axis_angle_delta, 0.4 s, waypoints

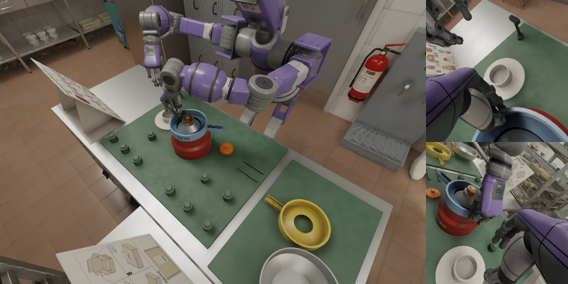R 474 -260 1084, 1 1 -100, 77 64 2, 45, tips 14 17 124, 24 77 125, 6 76 125, -10 40 66. L 521 -115 1003, 5 28 -96, 9 95 29, 0, tips 15 -38 124, 24 -53 125, 7 -53 125, -10 -43 56. Base. Camera 892 434 1585, -46 -44 -77, -66 75 -4

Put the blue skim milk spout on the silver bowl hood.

right position: 0.3 0.5 -3.2; rotation: -0.04 0.35 -0.93 1.0; gripper: 7.5; thumb: 0.0 -1.7 0.0; index: 0.0 1.6 0.0; middle: 0.0 1.8 0.0; ring: 0.0 0.0 0.0
left position: 0.0 0.0 -0.1; rotation: 0.98 -0.18 -0.01 0.1; gripper: 0.2; thumb: 0.0 0.1 0.0; index: 0.0 -0.1 0.0; middle: 0.0 -0.1 0.0; ring: 0.0 0.0 0.0
base: 0.0 0.0 0.0
